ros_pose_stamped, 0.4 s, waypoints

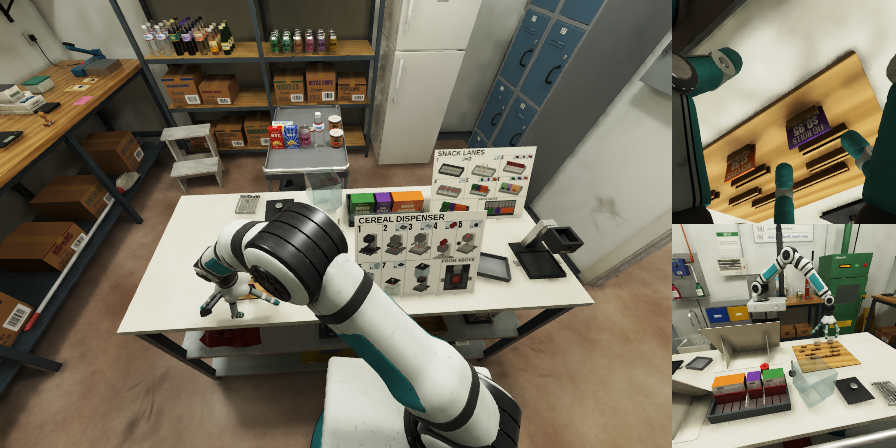R 377 520 62, 15 3 -99, 98 14 15, 106, tips 0 -61 147, 113 -37 129, 36 49 147, -35 49 147, -113 -37 129. Base. Camera 19 195 854, 65 4 -76, 7 -100 0
pose: {position: {x: 0.3773, y: 0.5201, z: 0.0625}, orientation: {x: 0.653, y: 0.754, z: 0.060, w: 0.048}}
gripper: {position: 0.1055}
thumb: {thumb_x: 0.0000, thumb_y: -0.0608, thumb_z: 0.1468}
index: {index_x: 0.1128, index_y: -0.0369, index_z: 0.1292}
middle: {middle_x: 0.0360, middle_y: 0.0491, middle_z: 0.1470}
ring: {ring_x: -0.0354, ring_y: 0.0492, ring_z: 0.1470}
little: {little_x: -0.1128, little_y: -0.0365, little_z: 0.1292}
base: {forward: 0.0000, left: 0.0000, turn_left: 0.000}

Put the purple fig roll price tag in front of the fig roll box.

pose: {position: {x: 0.3793, y: 0.5206, z: 0.0381}, orientation: {x: 0.653, y: 0.754, z: 0.060, w: 0.048}}
gripper: {position: 0.1053}
thumb: {thumb_x: 0.0000, thumb_y: -0.0614, thumb_z: 0.1468}
index: {index_x: 0.1135, index_y: -0.0370, index_z: 0.1284}
middle: {middle_x: 0.0363, middle_y: 0.0494, middle_z: 0.1470}
ring: {ring_x: -0.0351, ring_y: 0.0486, ring_z: 0.1470}
little: {little_x: -0.1133, little_y: -0.0366, little_z: 0.1287}
base: {forward: 0.0000, left: 0.0000, turn_left: 0.001}
